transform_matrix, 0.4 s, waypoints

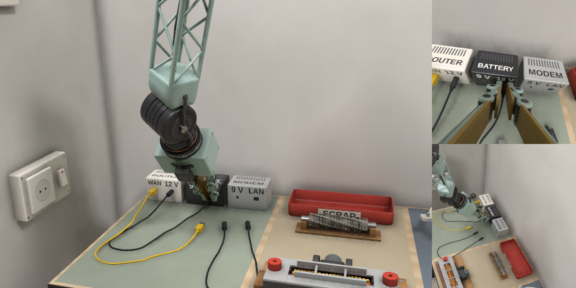R 649 -758 56, -1 -66 -76, -100 1 0, 11. Camera 291 296 525, 29 -91 -29, -96 -29 -4
matrix: -0.009 -1.000 -0.009 0.649 -0.755 0.013 -0.656 -0.758 0.656 0.001 -0.755 0.056; gripper: 0.011

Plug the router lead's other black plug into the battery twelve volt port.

matrix: -0.007 -1.000 -0.013 0.649 -0.759 0.014 -0.651 -0.759 0.652 0.005 -0.759 0.056; gripper: 0.031
